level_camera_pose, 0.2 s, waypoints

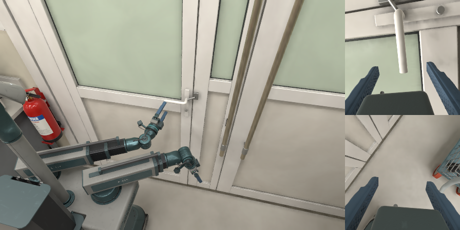R 121 1118 647, 31 94 11, 30 1 -95, 80. L -60 859 923, 42 -14 90, 3 99 14, 80. Camera 1921, -1 70 71, 100 2 0
R530780412531594511530501405080 L485715481542486590503599514080

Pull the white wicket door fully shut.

done
